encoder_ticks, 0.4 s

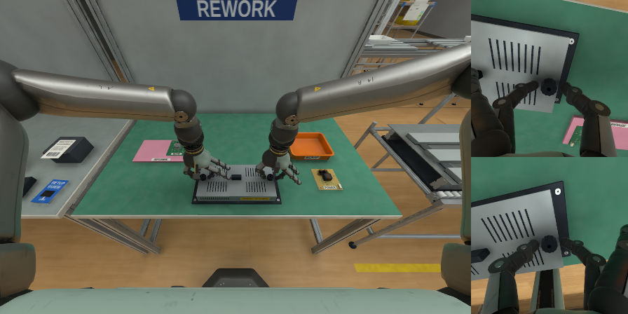R joints 119 26 -127 112 -59 15 -91, 488 -137 68, 0 0 -100, -12 -99 0, 33, tips 0 -26 144, 23 102 130, 0 25 147, -23 103 129. L joints 110 30 -114 110 -70 12 84, 488 130 69, -1 -1 -100, -7 100 -1, 34, tips 0 27 145, 23 -102 129, 0 -25 147, -23 -102 129. Torso joints 654. Base. Head 0 48. Camera 134 0 579, 67 0 -75, 0 -100 0
3398,2340,608,3325,1371,2220,1018,33,0,-26,144,23,102,130,0,25,147,-23,103,129,3298,2384,749,3304,1250,2181,2998,34,0,27,145,23,-102,129,0,-25,147,-23,-102,129,654,0,0,2048,2048,2594

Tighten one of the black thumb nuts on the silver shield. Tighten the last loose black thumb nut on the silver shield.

3405,2333,594,3323,1385,2225,512,29,0,-23,145,23,102,130,0,21,147,-23,102,130,3285,2388,763,3299,1238,2175,3614,34,0,27,145,23,-102,129,0,-26,146,-23,-102,129,655,0,0,2048,2049,2594
